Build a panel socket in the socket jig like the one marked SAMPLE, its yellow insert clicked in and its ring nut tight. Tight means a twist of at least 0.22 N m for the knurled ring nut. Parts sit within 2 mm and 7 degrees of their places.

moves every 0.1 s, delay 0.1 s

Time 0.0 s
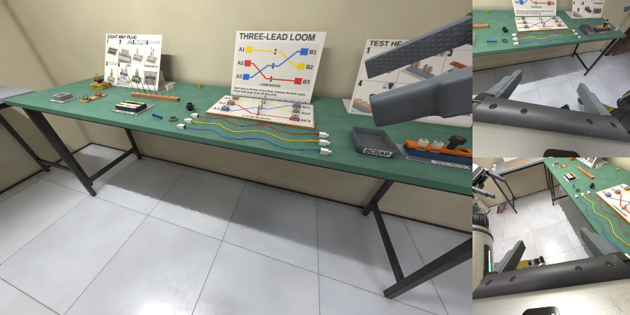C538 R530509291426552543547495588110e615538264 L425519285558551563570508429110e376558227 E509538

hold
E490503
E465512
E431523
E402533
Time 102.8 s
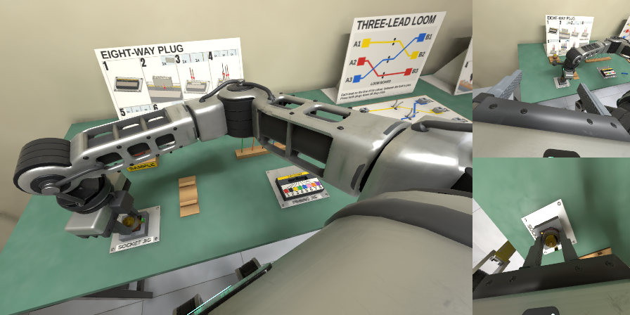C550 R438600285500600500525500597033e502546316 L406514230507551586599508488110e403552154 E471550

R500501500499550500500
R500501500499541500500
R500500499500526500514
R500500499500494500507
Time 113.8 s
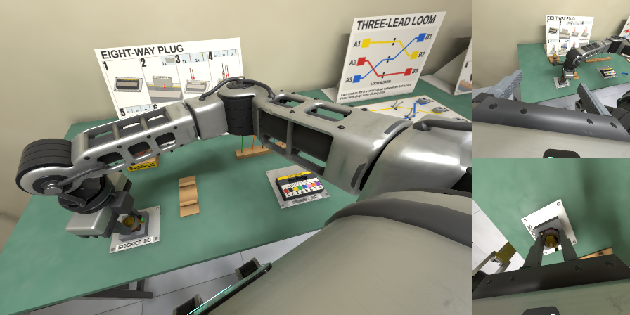C550 R438600285499600500498500600048e502544317 L406514230507551586599508488110e403552154 E471550

hold
R500498500
R500494500
R502489501500500501500
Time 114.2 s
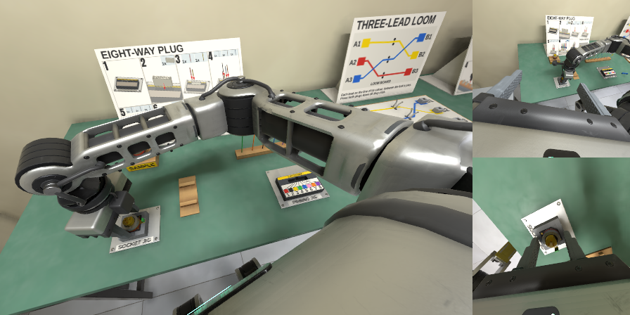C550 R438598285499600500497500600048e502543317 L406514230507551586599508488110e403552154 E471550

R505482503501500503500
R511475505503500506503
R520470509504500509500
R529468513506500513505
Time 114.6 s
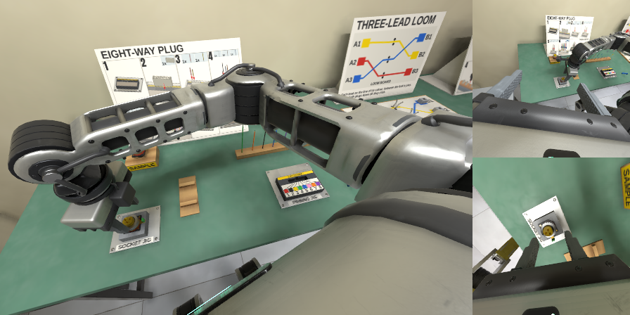C550 R444587288488599505498495600057e509539323 L406514230507551586599508488110e403552154 E471550

R536468517508500518500
R537470517508500519503
R534473515507500517500
R527479512506500513500
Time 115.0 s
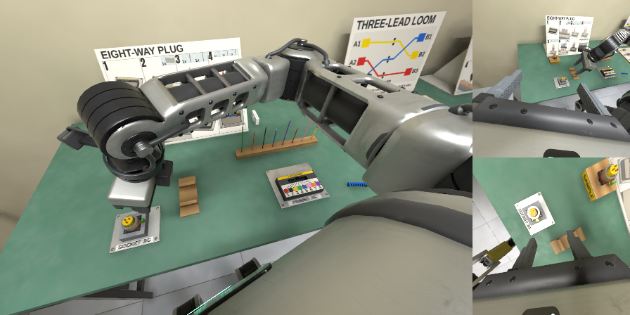C550 R459575294462591516500483599059e531534332 L406514230507551586599508488110e403552154 E471550

R518486508504500508500
R510492505502500504500
R504497502501500502500
hold
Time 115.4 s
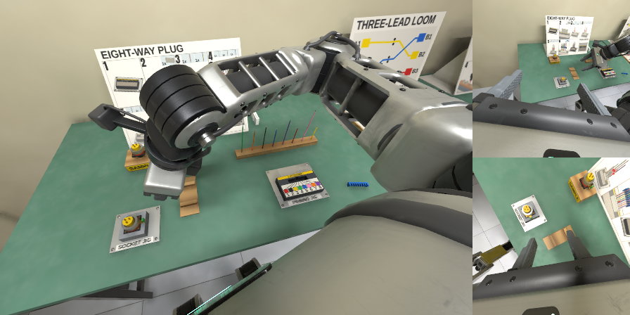C550 R463571296457588519502480598059e540533334 L406514230507551586599508488110e403552154 E471550

hold
hold
hold
hold
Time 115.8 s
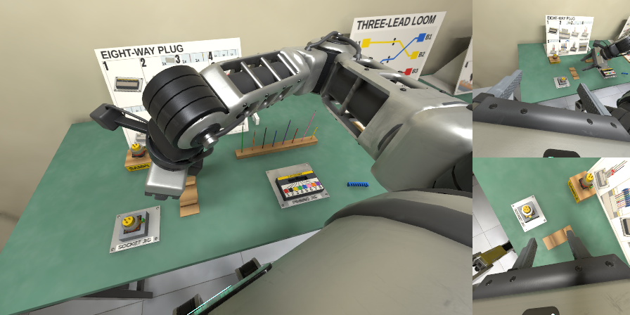C550 R463572296457588519502480598059e540533334 L406514230507551586599508488110e403552154 E471550

hold
hold
hold
hold
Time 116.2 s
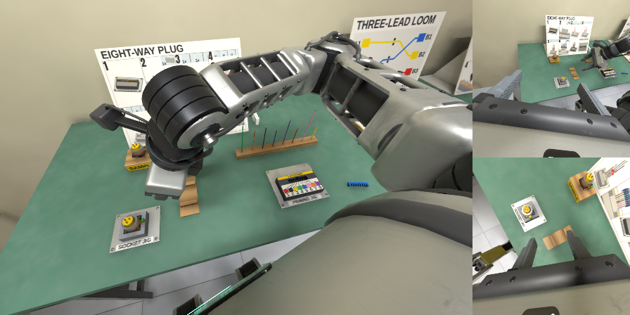C550 R463572296457588519502480598059e540533334 L406514230507551586599508488110e403552154 E471550

done
